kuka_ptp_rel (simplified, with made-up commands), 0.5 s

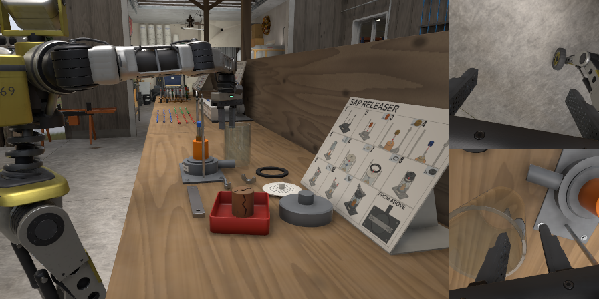R joints 95 16 -101 50 -80 86 -53, 592 -144 151, 0 0 -100, -100 7 0, 37. L joints 63 132 -61 111 109 -92 -16, 160 553 252, 0 0 -100, 0 -100 0, 110. Torso joints 450. Base. Camera -244 -986 342, 68 70 -23, 71 -70 -1

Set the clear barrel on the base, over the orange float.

R: PTP_REL {A1 -1.61, A2 0.00, A3 -0.38, A4 -0.06, A5 -0.63, A6 -1.63, A7 -0.03}
